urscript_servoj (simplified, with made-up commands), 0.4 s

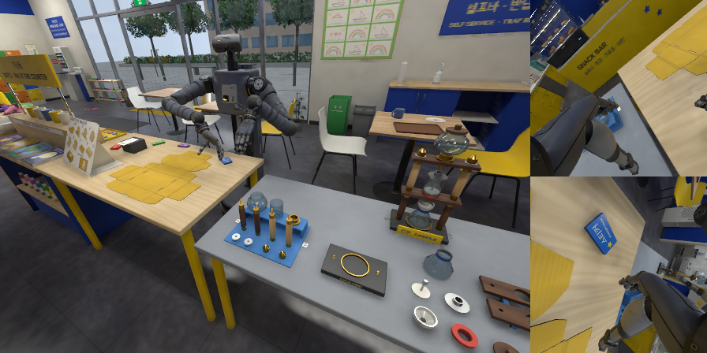R joints 77 12 -94 90 70 -44 -69, 534 134 877, 71 23 -67, -59 71 -39, 96, tips 15 -12 123, 21 106 124, 4 106 125, -13 107 122, -28 104 102. L joints 24 45 -1 116 43 -95 19, 518 355 960, 0 0 -100, -100 0 0, 96, tips 15 12 123, 21 -106 124, 4 -106 125, -13 -107 122, -28 -104 102. Torso joints 669. Base. Camera 1359 948 1394, -75 -42 -51, -47 88 -4
right: servoj([1.3499, 0.2062, -1.6391, 1.5755, 1.2143, -0.7757, -1.2101])
right: rq_move(0)
right: set_thumb([0.015, -0.012, 0.123])
right: set_index([0.021, 0.106, 0.124])
right: set_middle([0.004, 0.106, 0.125])
right: set_ring([-0.013, 0.107, 0.122])
right: set_little([-0.028, 0.104, 0.102])
left: servoj([0.4261, 0.7840, -0.0231, 2.0245, 0.7571, -1.6646, 0.3318])
left: rq_move(0)
left: set_thumb([0.015, 0.012, 0.123])
left: set_index([0.021, -0.106, 0.124])
left: set_middle([0.004, -0.106, 0.125])
left: set_ring([-0.013, -0.107, 0.122])
left: set_little([-0.028, -0.104, 0.102])
set_torso([0.669])
set_base([0.000, 0.000, 0.0000])

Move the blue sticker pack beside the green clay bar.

right: servoj([1.3340, 0.1245, -1.5924, 1.4574, 1.5598, -1.0449, -1.2737])
set_base([0.000, 0.000, 0.0002])
